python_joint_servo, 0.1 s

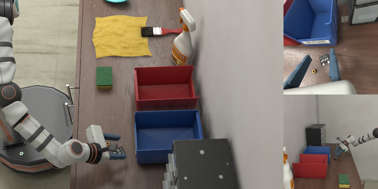R joints -20 65 44 -27 43 -97, 377 -593 866, 78 4 -63, 6 -100 0, 64. Torso joints 785. Camera 271 -1139 2091, 16 53 -83, 97 -25 3
arm.servo_j([-0.353, 1.142, 0.768, -0.463, 0.759, -1.696])
arm.gripper.move(0.064)
torso.move(0.785)

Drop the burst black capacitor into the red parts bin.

arm.servo_j([-0.274, 1.098, 0.715, -0.551, 0.791, -1.694])
